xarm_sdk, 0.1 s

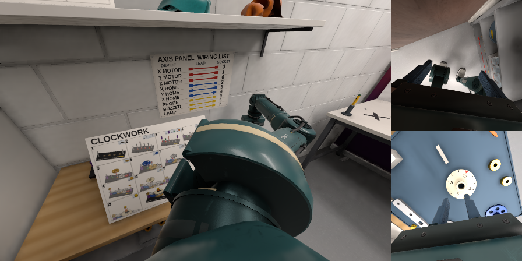R -38 -771 850, 0 0 -100, -92 -38 0, 35. L 292 112 665, 10 -6 -99, 13 -99 7, 110. Base. Head -72 34. Camera 56 -84 1312, 25 -78 -57, -95 -31 0
right.set_servo_cartesian([-37.6, -770.6, 849.9, -179.9, 0.0, -67.6])
right.set_gripper_position(272)
left.set_servo_cartesian([291.7, 112.2, 664.6, 176.0, -5.4, 8.0])
left.set_gripper_position(850)
base.move(0.0, 0.0, 0.0)
head.move(-72.2, 34.5)

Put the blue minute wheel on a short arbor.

right.set_servo_cartesian([-57.7, -775.3, 844.8, -180.0, 0.0, -65.3])
base.move(-0.1, 0.1, 0.0)
head.move(-72.1, 34.5)
